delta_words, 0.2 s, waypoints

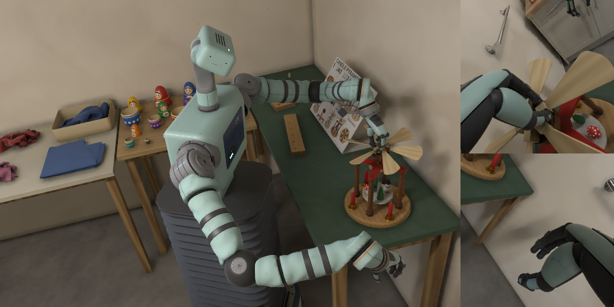R 269 955 707, 0 100 0, 90 0 43, 35, tips 12 15 104, 18 63 106, 4 63 105. L 354 830 1109, -3 100 0, -53 -2 85, 2, tips 14 -29 104, 14 -49 105, 5 -38 52. Base. Camera 1897, -9 57 82, 99 16 0

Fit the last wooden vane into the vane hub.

R right 0 close 1t500500500i500500500m500500500 L down 2 near 1 tipnear 1 ccw 4 close 2t500491497i501509497m500500500 B500500500
